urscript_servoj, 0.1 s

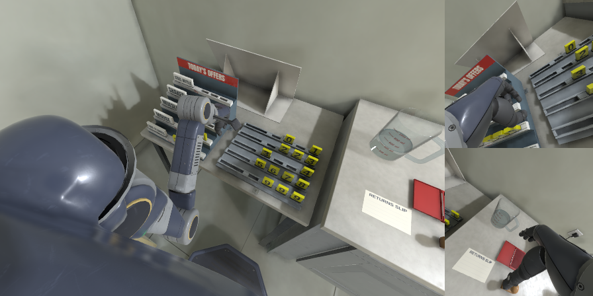R joints 60 69 -48 98 56 -97 17, 516 -339 1119, 0 0 -100, 100 0 0, 96, tips 15 -12 123, 21 106 124, 4 106 125, -13 107 122, -28 104 102. L joints -3 13 20 114 3 -87 -11, 472 276 938, 5 1 -100, -99 -11 -5, 11, tips 15 -29 125, 15 -65 126, 6 -44 71, -10 -41 62, -21 -39 59. Torso joints 621. Base. Head 32 56. Camera 94 37 1470, 48 30 -83, 53 -85 0
servoj([1.0399, 1.2051, -0.8395, 1.7184, 0.9751, -1.6932, 0.2950]) # right
rq_move(0) # right
set_thumb([0.015, -0.012, 0.123]) # right
set_index([0.021, 0.106, 0.124]) # right
set_middle([0.004, 0.106, 0.125]) # right
set_ring([-0.013, 0.107, 0.122]) # right
set_little([-0.028, 0.104, 0.102]) # right
servoj([-0.0541, 0.2306, 0.3458, 1.9952, 0.0537, -1.5268, -0.1866]) # left
rq_move(227) # left
set_thumb([0.015, -0.029, 0.125]) # left
set_index([0.015, -0.065, 0.126]) # left
set_middle([0.006, -0.044, 0.071]) # left
set_ring([-0.010, -0.041, 0.062]) # left
set_little([-0.021, -0.039, 0.059]) # left
set_torso([0.621])
set_base([0.000, 0.000, 0.0000])
set_head([0.5606, 0.9696])

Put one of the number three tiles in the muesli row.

servoj([-0.1696, 0.2288, 0.2630, 1.9530, -0.0552, -1.4764, -0.0163]) # left
rq_move(228) # left
set_thumb([0.015, -0.028, 0.125]) # left
set_middle([0.006, -0.044, 0.073]) # left
set_ring([-0.010, -0.041, 0.064]) # left
set_base([0.000, 0.000, -0.0005])
set_head([0.5587, 0.9696])
